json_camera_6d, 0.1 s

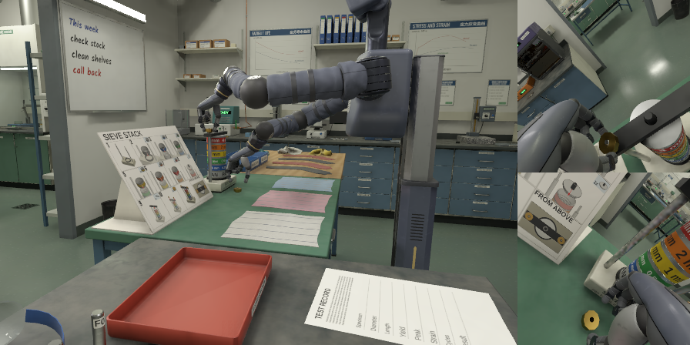R -83 27 1407, -1 98 17, -97 -5 25, 31, tips 15 15 124, 15 78 125, 6 44 75, -10 40 66, -21 39 59. L -193 -171 1375, -1 98 18, 97 6 -25, 15, tips 15 -27 124, 15 -68 125, 6 -45 69, -10 -42 62, -22 -41 56. Base. Camera 1150, 1 -98 -18
{"right": {"position": [-0.083, 0.027, 1.407], "rotation": [-0.255, 0.166, -0.953, -0.967, -0.052, 0.250], "gripper": 0.031, "thumb": [0.015, 0.015, 0.124], "index": [0.015, 0.078, 0.125], "middle": [0.006, 0.044, 0.075], "ring": [-0.010, 0.040, 0.066], "little": [-0.021, 0.039, 0.059]}, "left": {"position": [-0.193, -0.171, 1.375], "rotation": [0.258, -0.170, 0.951, 0.966, 0.056, -0.252], "gripper": 0.015, "thumb": [0.015, -0.027, 0.124], "index": [0.015, -0.068, 0.125], "middle": [0.006, -0.045, 0.069], "ring": [-0.010, -0.042, 0.062], "little": [-0.022, -0.041, 0.056]}, "base": [0.000, 0.000, 0.000]}

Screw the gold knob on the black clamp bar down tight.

{"right": {"position": [-0.083, 0.027, 1.407], "rotation": [-0.255, 0.166, -0.953, -0.967, -0.052, 0.250], "gripper": 0.031, "thumb": [0.015, 0.015, 0.124], "index": [0.015, 0.078, 0.125], "middle": [0.006, 0.044, 0.074], "ring": [-0.011, 0.040, 0.066], "little": [-0.021, 0.039, 0.059]}, "left": {"position": [-0.193, -0.171, 1.375], "rotation": [0.258, -0.170, 0.951, 0.966, 0.055, -0.252], "gripper": 0.000, "thumb": [0.012, -0.040, 0.121], "index": [0.018, -0.053, 0.121], "middle": [0.006, -0.045, 0.069], "ring": [-0.010, -0.042, 0.062], "little": [-0.021, -0.041, 0.056]}, "base": [0.000, 0.000, -0.001]}
